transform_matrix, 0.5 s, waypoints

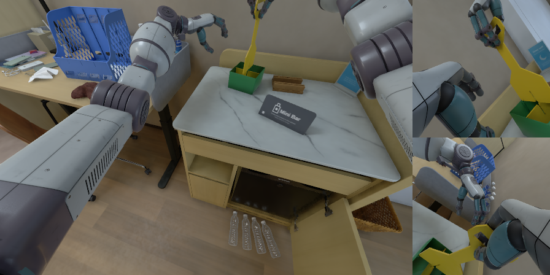R 1021 -163 1210, 25 -7 -97, 44 90 5, 0, tips 22 46 153, 29 65 154, 6 64 154. L 1076 -6 1088, 32 -56 -76, -38 66 -65, 70, tips 21 -12 153, 30 -103 154, 6 -103 155. Base. Head 3 49. Camera 226 4 1346, 66 3 -75, 5 -100 0
right matrix: -0.861 0.442 0.251 1.021 0.440 0.896 -0.067 -0.163 -0.254 0.053 -0.966 1.210; gripper: 0.000; thumb: 0.022 0.046 0.153; index: 0.029 0.065 0.154; middle: 0.006 0.064 0.154
left matrix: -0.867 -0.382 0.322 1.076 -0.499 0.660 -0.561 -0.006 0.002 -0.647 -0.763 1.088; gripper: 0.070; thumb: 0.021 -0.012 0.153; index: 0.030 -0.103 0.154; middle: 0.006 -0.103 0.155
base: 0.000 0.000 0.000
head: 0.052 0.849

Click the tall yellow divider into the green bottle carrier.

right matrix: -0.863 0.434 0.260 1.021 0.434 0.899 -0.061 -0.163 -0.260 0.060 -0.964 1.128; thumb: 0.025 0.073 0.141; index: 0.029 0.047 0.146; middle: 0.007 0.055 0.149
left matrix: -0.866 -0.382 0.322 1.076 -0.499 0.660 -0.561 -0.006 0.002 -0.647 -0.763 1.088; index: 0.030 -0.104 0.154; middle: 0.006 -0.104 0.155
